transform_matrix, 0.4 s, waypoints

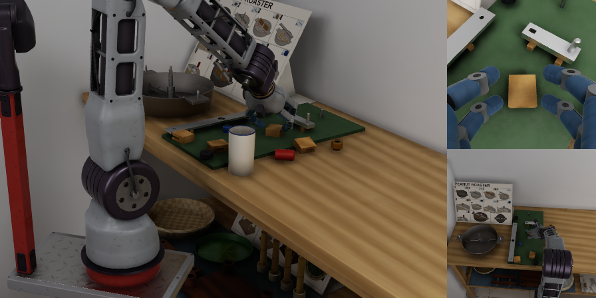R 729 -235 53, 69 -8 -72, -10 -100 2, 45, tips 18 -30 147, 18 31 146, -18 30 146, -18 -30 146. Camera -901 -531 656, 89 23 -38, 26 -97 2
matrix: 0.715 -0.096 0.692 0.729 -0.058 -0.995 -0.079 -0.235 0.696 0.016 -0.717 0.053; gripper: 0.045; thumb: 0.018 -0.030 0.147; index: 0.018 0.031 0.146; middle: -0.018 0.030 0.146; ring: -0.018 -0.030 0.146

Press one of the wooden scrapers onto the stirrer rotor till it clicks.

matrix: 0.715 -0.097 0.692 0.729 -0.058 -0.995 -0.079 -0.235 0.697 0.016 -0.717 0.039; gripper: 0.044; index: 0.018 0.031 0.147; ring: -0.018 -0.029 0.146
